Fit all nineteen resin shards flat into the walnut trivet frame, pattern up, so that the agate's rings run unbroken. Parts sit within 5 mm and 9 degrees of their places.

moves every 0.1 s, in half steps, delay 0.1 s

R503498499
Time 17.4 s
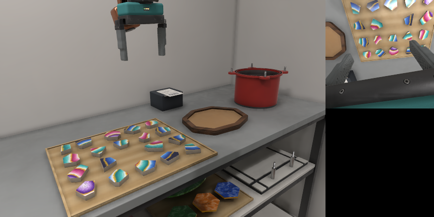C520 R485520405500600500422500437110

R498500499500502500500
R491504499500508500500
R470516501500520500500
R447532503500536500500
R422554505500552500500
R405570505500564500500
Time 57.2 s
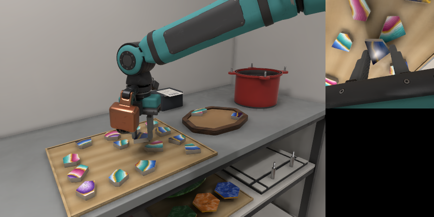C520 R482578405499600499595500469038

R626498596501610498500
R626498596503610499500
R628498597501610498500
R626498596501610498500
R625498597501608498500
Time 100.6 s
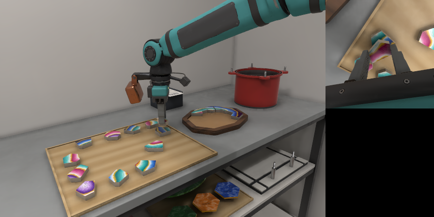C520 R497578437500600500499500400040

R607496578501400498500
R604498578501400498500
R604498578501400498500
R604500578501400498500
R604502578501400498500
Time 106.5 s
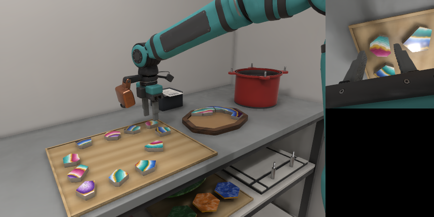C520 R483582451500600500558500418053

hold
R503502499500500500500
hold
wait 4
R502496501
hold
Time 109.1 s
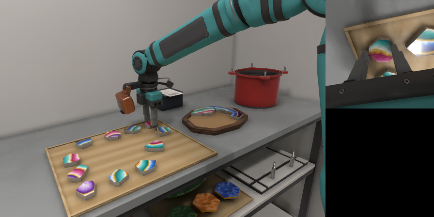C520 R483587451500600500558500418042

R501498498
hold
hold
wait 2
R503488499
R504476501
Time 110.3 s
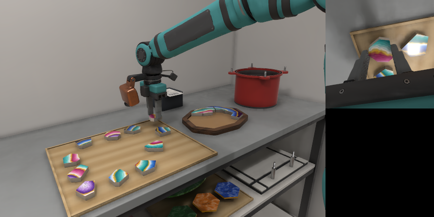C520 R489580453500600500559500420042

R646486539500482500500
R658492542501482498500
R660494541501482498500
R662498543501482498500
R658502542501482498500
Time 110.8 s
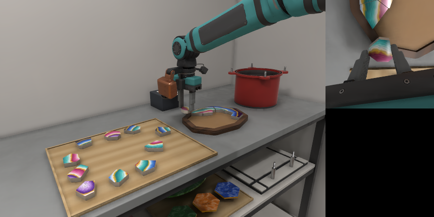C520 R522577463499600500570501429042

R646504539501482498500
R626508532501484496500
R591508523
R555510516501494496500
R524508507501498498500
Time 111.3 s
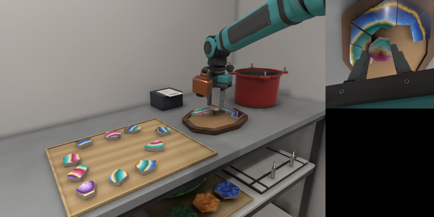C520 R550579471500600500578500437042

R509508501
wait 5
R499498497
hold
hold
R499500497
R499504497
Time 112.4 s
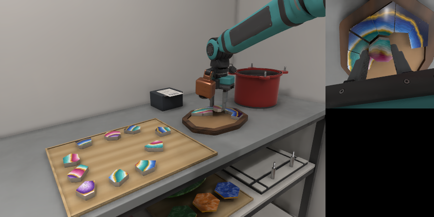C520 R551581471500600500578500438042

R499508497
R499508497
R501510498
R501510498
R501510498
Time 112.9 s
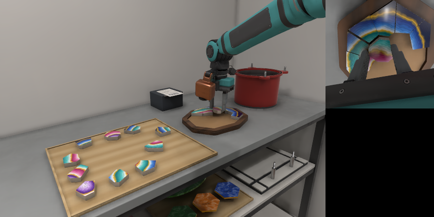C520 R551583471500600500578500438042

R500506500
R502504501
R501502503
hold
R500498500
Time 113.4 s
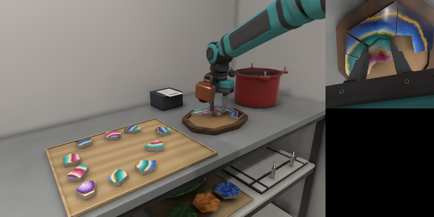C520 R551585471500600500578500438042

hold
hold
R501496498500498500510
R501496498500498500505
hold
hold
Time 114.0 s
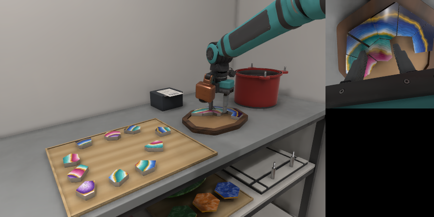C520 R552585472500600500579500438047

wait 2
R499492497
R499484497
R494476491500502500500
R485472480500504500515
R462474452500510500500
R440478425500516500500
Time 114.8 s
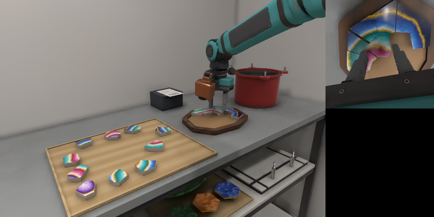C520 R550581470500600500578500438049

R417484398500522500500
R404490381500524500500
R396494371499526502500
R393496369501526503500
R395498370499526502500
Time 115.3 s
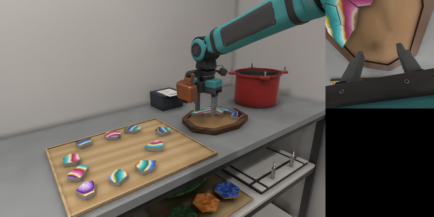C520 R533578449501600500567500426062

R395498370499526502500
R396500369499526502500
R396498369499526502500
R396498369499526502500
R395498370498526503500
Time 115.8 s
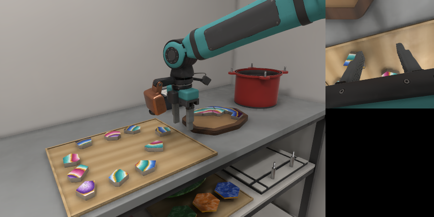C520 R509578420501600501551500414062

R393500369498526503500
R395500370498526503500
R395502370499526502500
R396502371499526502500
R404506381499524502500
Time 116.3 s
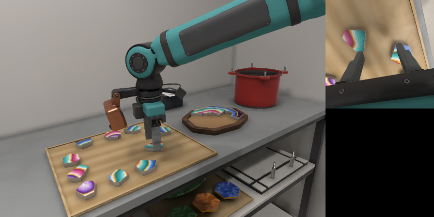C520 R485579391501600501532501405062

R417510398496522502500
R443514427496516502500
R465516455
R486514481499504502500
R496512492
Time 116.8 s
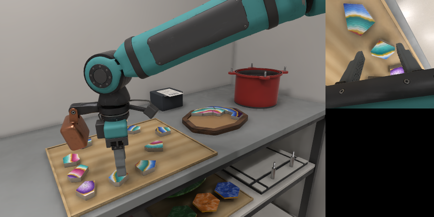C520 R468582369501600500517500402062

hold
hold
hold
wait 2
R503498502
hold
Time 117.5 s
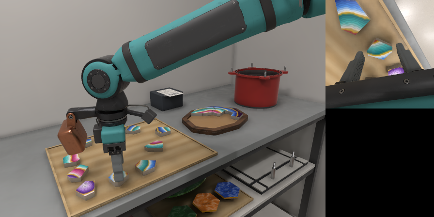C520 R468583369500600500517500401062

hold
hold
R504506501
R504512501
R504518501
R502516501
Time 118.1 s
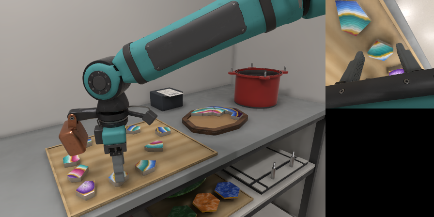C520 R468584369500600500517500401062

R502512501
hold
hold
hold
R503498499500500500460
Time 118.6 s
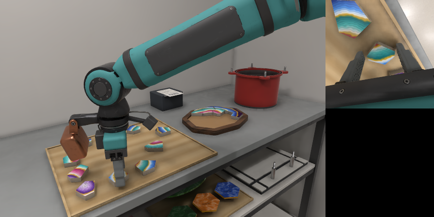C520 R468587370500600500517500401062

R501498498500500500460
R501498498500500500460
R503498499500500500490
R503498499500500500490
R503498499500500500490
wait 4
R503488499
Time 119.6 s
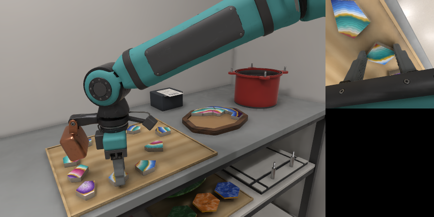C520 R468587369500600500517500401052

R504476501500502500500
R510462507500508500500
R519458518500518500500
R541462543500542500500
R566468567500568500500
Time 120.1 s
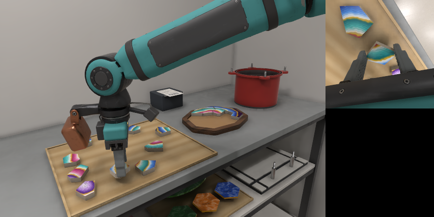C520 R471581373501600500506500400052

R591478594502592501500
R605484608502608501500
R614492616503616499500
R616496618501618498500
R616498618501618498500
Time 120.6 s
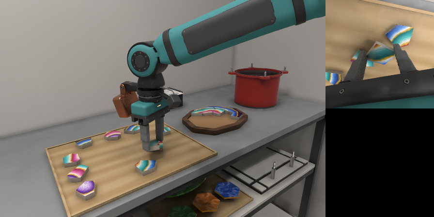C520 R493578396499600499431499428052

R618498619501620498500
R616496620502620497500
R616498620502620497500
R615498619502618497500
R616500618502618497500
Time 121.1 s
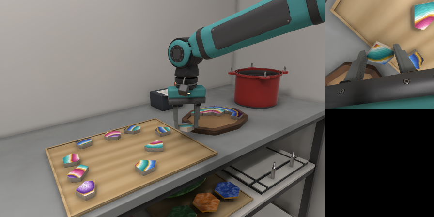C520 R516578421499600499400499504052

R616498618502618497500
R615500619502620497500
R615500619502620497500
R613502618501618498500
R605504608501608498500
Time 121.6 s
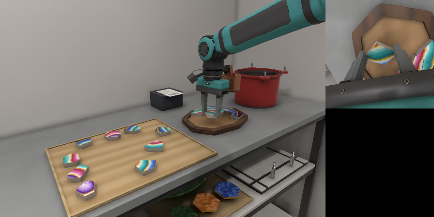C520 R542578447499600499444500583052

R591506594499594497500
R564508566501566496500
R539508539501540498500
R518508517501518498500
R507508505
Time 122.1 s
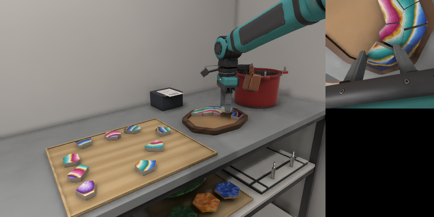C520 R557580464499600500498500600052

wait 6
R499498497
hold
hold
hold
R499500497
R499504497
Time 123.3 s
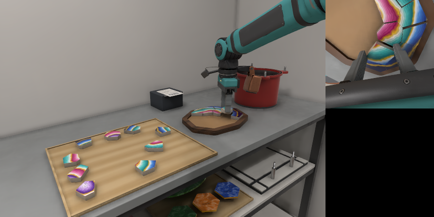C520 R558581465500600500500500600052

R499508497
R501508498
R501510498
R501510498
R501508498
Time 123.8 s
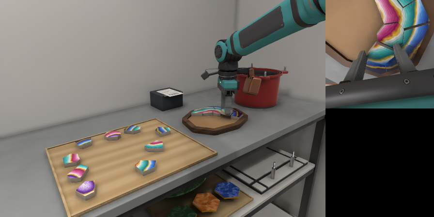C520 R558583464500600500500500600052

R501506498
R503502499
R502502501
hold
hold
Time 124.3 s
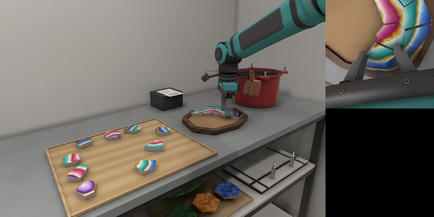C520 R558585465500600500500500600052

hold
R501498498500500500510
R501498498500500500505
hold
hold
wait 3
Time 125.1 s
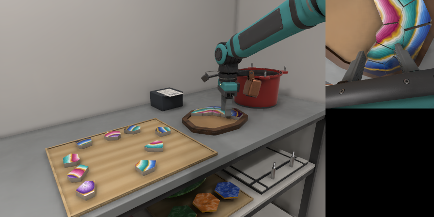C520 R558585465500600500500500600057

hold
R501490498
R499482497
R492474494
R478472490500498500493
R449476480500492500500
R419480469500486500500
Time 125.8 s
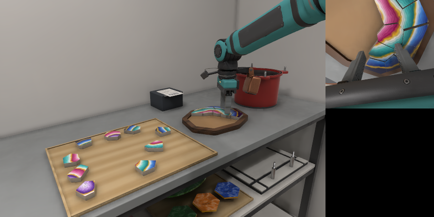C520 R556581464500600500499500600050

R388486458500480500500
R368490452500478500500
R359494448502476501500
R356496445501476503500
R356498445499474502500
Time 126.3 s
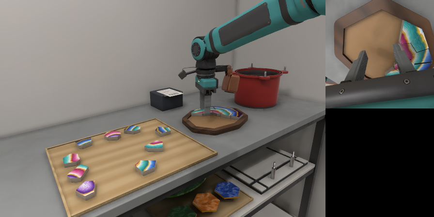C520 R532578456501600500486500599050

R355498447499474502500
R355500447499476502500
R356498445499476502500
R356498445499476502500
R357498446499474502500
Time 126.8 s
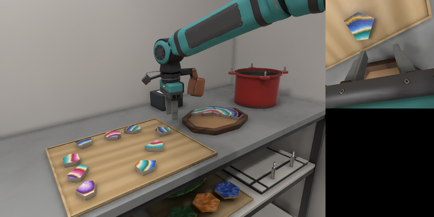C520 R500578443501600500467500594050

R357498446499476502500
R356498448499476502500
R355498447499476502500
R355500447499474502500
R356502448499474502500
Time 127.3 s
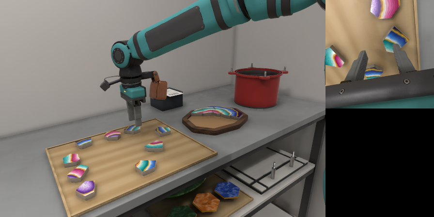C520 R464578430501600500448500585050

R359504448499476502500
R370506453499478502500
R388510458501482503500
R423514472499486504500
R454516483
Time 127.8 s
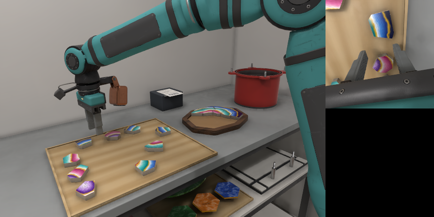C520 R437580420501600500435501576050

R480512494499496502500
R494510498
R500506500
hold
hold
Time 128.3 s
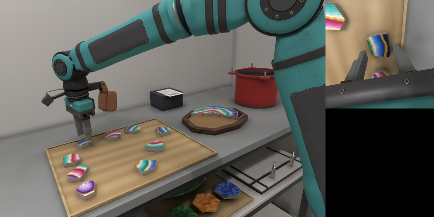C520 R431583418501600500432500573050

hold
hold
hold
R504496501
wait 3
R504506501
R504514501
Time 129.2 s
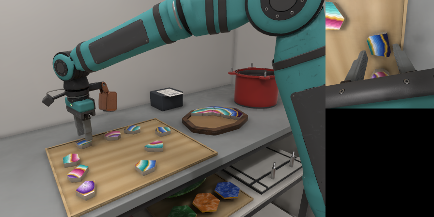C520 R431583418500600500432500573050

R504520501
R502518501
R503512499
R503506499
hold
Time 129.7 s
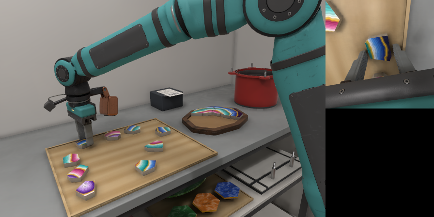C520 R431587418500600500432500573050

hold
R503498499500500500460
R503498499500500500460
R503498499500500500460
R503496499500500500490
R503496499500500500490
R502498501500500500490
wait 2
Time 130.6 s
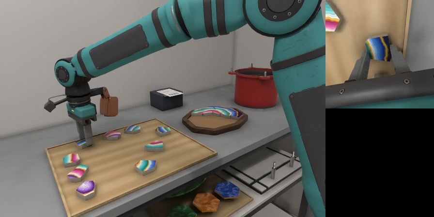C520 R431588418501600500432500573040

hold
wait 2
R503486499
R506476499
R513462502500492500500
R525458505499482502500
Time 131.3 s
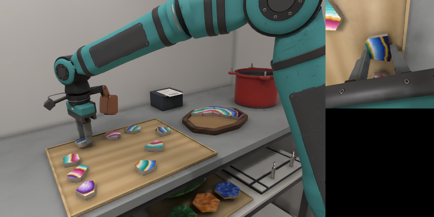C520 R431586418501600500432500573040

R559460513499458502500
R592468521500434500500
R626476528502410501500
R642484534502396501500
R649490534500390500500
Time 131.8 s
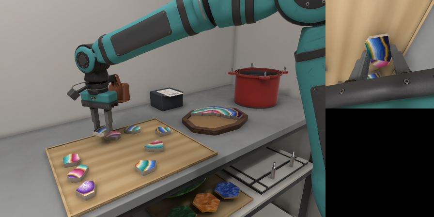C520 R449579423500600500407500536040

R649494534501390498500
R648498535501392498500
R648498535503392499500
R645496536500392500500
R643496532500394500500
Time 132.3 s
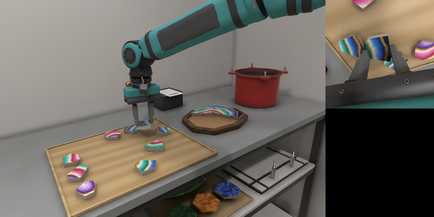C520 R482578431500600500412500452040

R640498532501396498500
R640498532503396499500
R640496532503396499500
R638496531501398498500
R636498532501400498500
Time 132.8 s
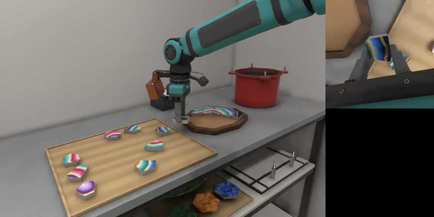C520 R514578439499600500475500403040

R633498532501400498500
R633500532501400498500
R631500531501402498500
R627504531501406498500
R615504527501416498500
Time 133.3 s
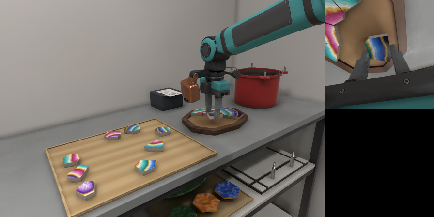C520 R544579446498600500551501414040

R584508519501438496500
R551508510501462496500
R523508506
R508506503
hold
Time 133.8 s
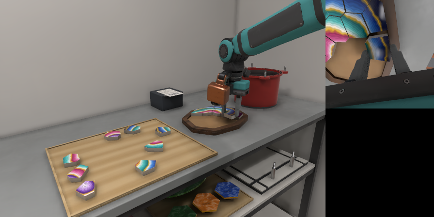C520 R558581450500600500579500438040

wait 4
R499498497
R498500496
hold
hold
hold
